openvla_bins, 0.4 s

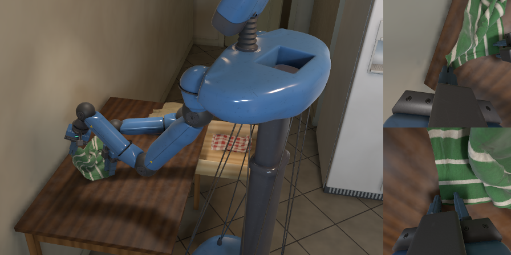R -381 198 1931, -20 88 42, -59 -45 67, 34. L -506 99 1769, -39 73 56, 92 30 25, 2. Base. Camera 2041, 3 -84 -54

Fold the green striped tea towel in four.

128 132 130 128 128 128 92 128 128 128 128 128 128 4 128 128 128
